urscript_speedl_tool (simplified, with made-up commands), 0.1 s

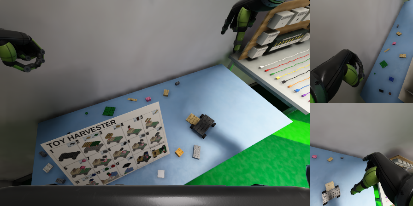R 246 205 409, 0 100 0, 0 0 100, 72, tips 15 -12 123, 15 105 124, 6 44 75, -10 40 66, -21 39 60. L -356 244 308, 1 100 -1, -17 -1 -98, 0, tips 17 -40 105, 20 -51 107, 6 -44 68, -10 -41 60, -22 -41 54. Base. Head 0 54. Camera 1416, 0 81 59, 100 0 0

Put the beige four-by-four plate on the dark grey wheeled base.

right: speedl(in_tool([0.000, 0.000, 0.000, 0.00, 0.00, 0.00]), a=5)
right: rq_move(64)
right: set_thumb([0.000, 0.000, 0.000])
right: set_index([0.000, 0.000, 0.000])
right: set_middle([0.000, 0.000, 0.000])
right: set_ring([0.000, 0.000, 0.000])
right: set_little([0.000, 0.000, 0.000])
left: speedl(in_tool([0.000, 0.000, 0.000, 0.00, 0.00, 0.00]), a=5)
left: rq_move(255)
left: set_thumb([0.000, 0.000, 0.000])
left: set_index([0.000, 0.000, 0.000])
left: set_middle([0.000, 0.000, 0.000])
left: set_ring([0.000, 0.000, 0.000])
left: set_little([0.000, 0.000, 0.000])
set_base([0.000, 0.038, -0.03])
set_head([0.00, 0.00])
